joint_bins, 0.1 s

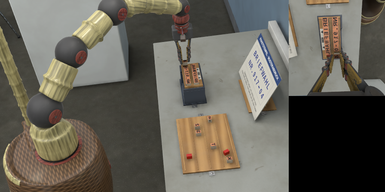R joints -23 49 16 55 0 60 -44, 742 307 153, 0 0 -100, -92 38 0, 21. Torso joints 279. Camera 6 -1232 1385, 24 73 -64, 90 -41 -13

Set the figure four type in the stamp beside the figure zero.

128 129 128 128 128 127 128 24 128
